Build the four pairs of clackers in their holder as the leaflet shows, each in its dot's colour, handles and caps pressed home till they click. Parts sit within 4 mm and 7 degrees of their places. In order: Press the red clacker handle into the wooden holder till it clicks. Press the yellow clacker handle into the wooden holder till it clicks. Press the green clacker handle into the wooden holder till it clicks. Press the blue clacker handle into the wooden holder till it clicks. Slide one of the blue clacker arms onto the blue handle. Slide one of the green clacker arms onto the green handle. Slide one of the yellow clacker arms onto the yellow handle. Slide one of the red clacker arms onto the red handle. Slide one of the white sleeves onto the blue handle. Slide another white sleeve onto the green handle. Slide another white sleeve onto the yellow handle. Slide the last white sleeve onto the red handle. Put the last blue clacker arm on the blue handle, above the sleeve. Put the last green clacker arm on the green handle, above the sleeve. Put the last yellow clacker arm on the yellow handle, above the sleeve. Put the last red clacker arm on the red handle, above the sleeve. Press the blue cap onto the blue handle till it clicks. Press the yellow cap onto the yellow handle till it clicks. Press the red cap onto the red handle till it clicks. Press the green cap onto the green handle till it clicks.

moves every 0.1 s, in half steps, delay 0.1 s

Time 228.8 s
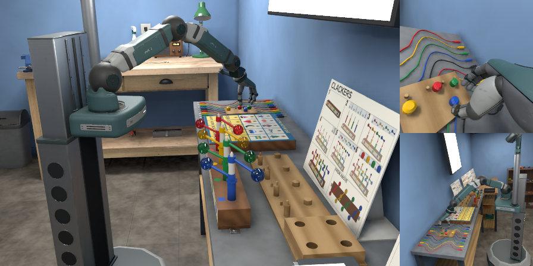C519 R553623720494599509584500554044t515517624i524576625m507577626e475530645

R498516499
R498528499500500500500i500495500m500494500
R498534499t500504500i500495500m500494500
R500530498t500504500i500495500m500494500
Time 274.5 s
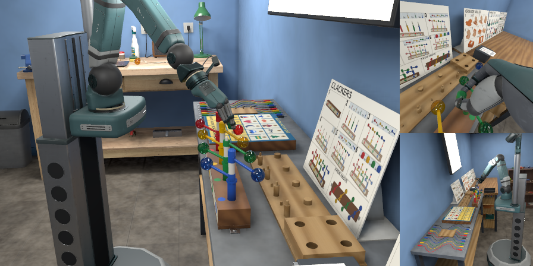C519 R519586514543589513529501404006t516531624i516560626m506545563e434485580

R482500451500510500500
R490498474t502513496i502484494
Rt501508498i501489496
R497500497498500500500t501506499i501491497
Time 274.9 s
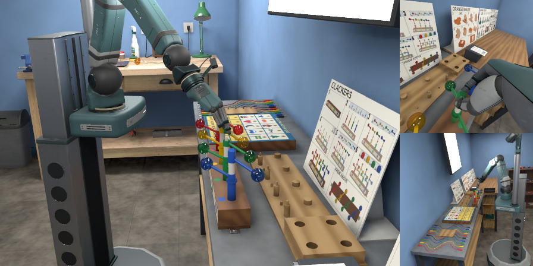C519 R516586505544589511523501403007t516531624i516559625m506545563e435486577

hold
Ri501492497
R500502498t501510497i501491497
R499504496500500502500t502512497i502490497
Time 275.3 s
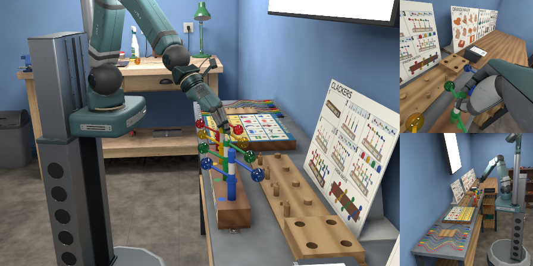C519 R516586505544589510523500403008t516529624i516559625m506545563e435486576

R499508496501500504500
R499510496501498504500t501512497i502489496
R499510496
R500510498
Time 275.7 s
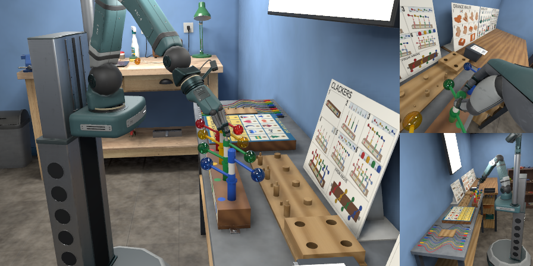C519 R516588504542590511524501403007t517530624i516559625m506545563e436487575

R500512500
R500512500
R500512500
R500512500
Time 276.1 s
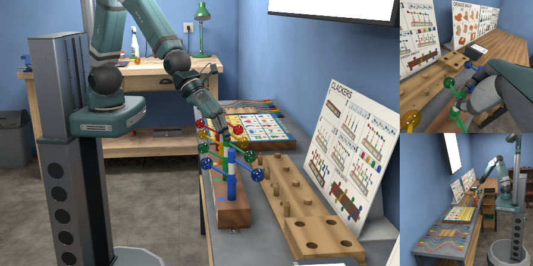C519 R516590504542590511524501403007t517530624i516559625m506545563e437487574

R500512500
R500514500t501514496i502487496
R500516500t500517495i502485494
R498514500t500519494i503482493
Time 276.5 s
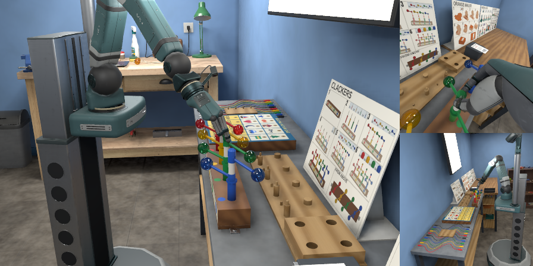C519 R516592504542590511524501403007t517530624i516558625m506545563e438488573

Rt500522493i503480492
R498508500t501524491i504478491
R500508500t501525491i505477490
hold
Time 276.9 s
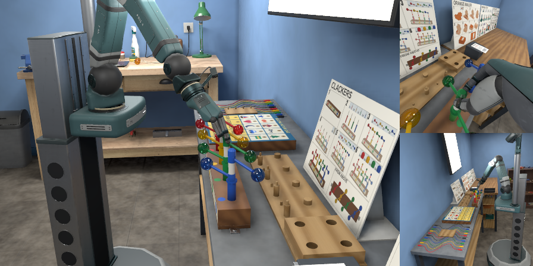C519 R516592504542590511524500403006t518530624i516558625m506545563e438488573

Rt500525491
Rt500519494i503482493
R500504500499496504500t500507498i501494498
R500502500496490509500t500499500i500501500
R502500501492480516500t500497500i500503500
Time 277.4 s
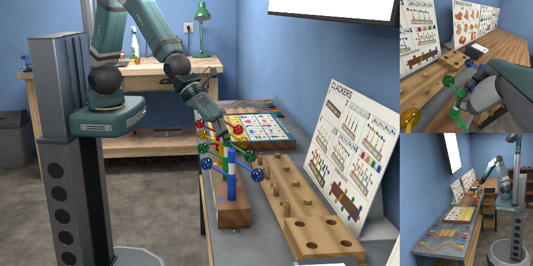C519 R516592504541591511525500403007t518530624i516558625m506545563e438488573

R505496503487468524500t500495500i500505500
R507492503483458531500t498492500i499511500m500499505
R507492504481452533500t498495500m500499504
R507492504483454531500t498498500m500499508
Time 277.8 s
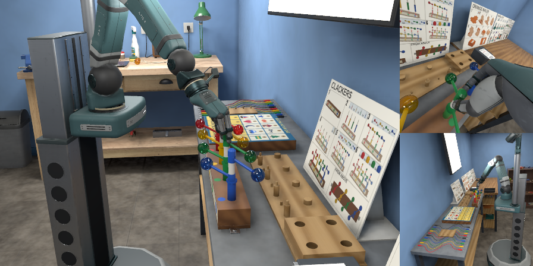C519 R516592504523597509545498411015t518525624i516564625m506544564e439488573

R507492504486460526500t499501500i500502500
R505494503490472519500t499501500m500500503
R503498503492482510500m500500502
Rm500500502
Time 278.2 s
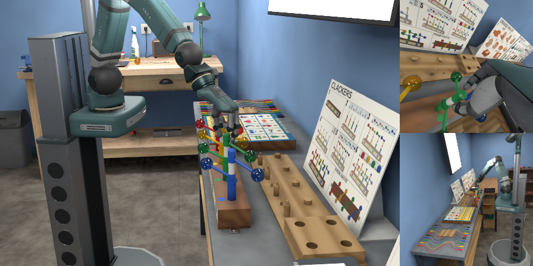C519 R516590505502600502569500428019t516523624i515571625m506543571e440488573

R500498502499498502500
Rm500500502
R502500500500500500500m500500502
Rt500505500i500496500
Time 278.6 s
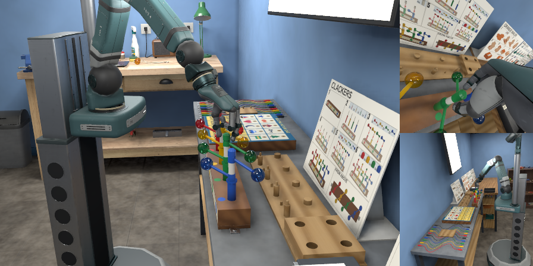C519 R516590505500600500572500431019t515523624i515571625m506543573e440488573

R500500500
Rt500505500i500496500
Rt500504500i500496500
Rt500504500i500496500
Rt500504500i500496500
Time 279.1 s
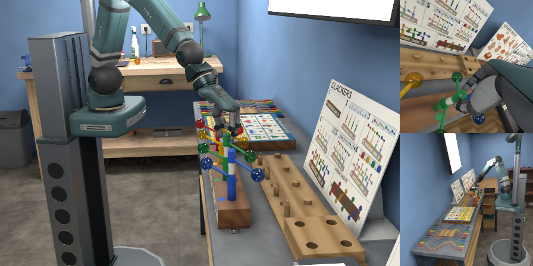C519 R516590505500600500572500431012t516528624i515567625m507543574e440488573

Rt499504500i500495500
Rt499504500i500495500
Rt500504499i501496499
Rt502514495i502487495m500500498
